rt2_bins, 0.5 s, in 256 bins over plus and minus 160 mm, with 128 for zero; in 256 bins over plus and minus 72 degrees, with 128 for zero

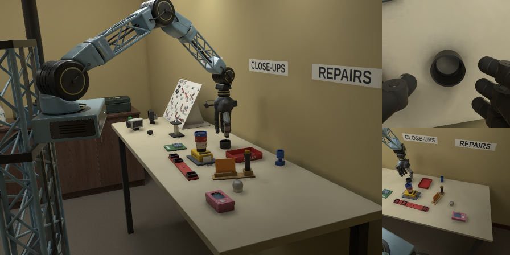R 722 459 89, -1 0 -100, 6 100 0, 76, tips 0 -50 176, 30 48 178, 0 49 178, -30 48 178. Base. Camera 308 -1366 564, 13 96 -23, 99 -15 -6

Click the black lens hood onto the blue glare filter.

0 128 130 96 128 127 128 148 128 135 127 128 124 128 128 124 128 128 124 128 128 128 128
